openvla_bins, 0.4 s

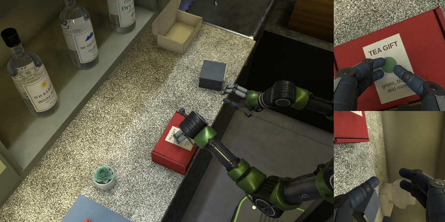R 238 -61 1374, -88 -20 44, -22 -65 -73, 34, tips 0 -26 145, 12 25 147, -12 25 147. L 62 101 1390, -36 37 85, 75 -43 50, 14, tips 0 15 145, 12 -15 146, -12 -16 146. Base. Camera 1287, 0 -58 -82

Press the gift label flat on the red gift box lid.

127 128 128 128 128 128 70 128 128 128 128 128 128 128 128 128 136 124 116 128 128 128 39 128 129 128 128 128 128 128 128 128 128 128 128
